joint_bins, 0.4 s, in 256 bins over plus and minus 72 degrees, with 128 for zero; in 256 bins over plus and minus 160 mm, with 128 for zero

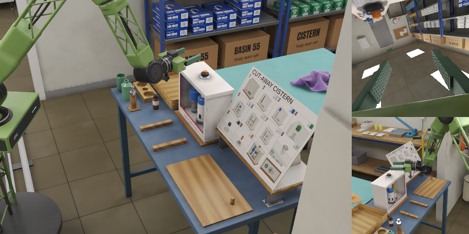R joints -3 36 121 129 74 18, 881 221 1149, 63 78 -2, -78 63 0, 80. Torso joints 648. Base. Camera 961 -1389 1908, -7 83 -56, 100 9 0

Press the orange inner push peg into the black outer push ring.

done
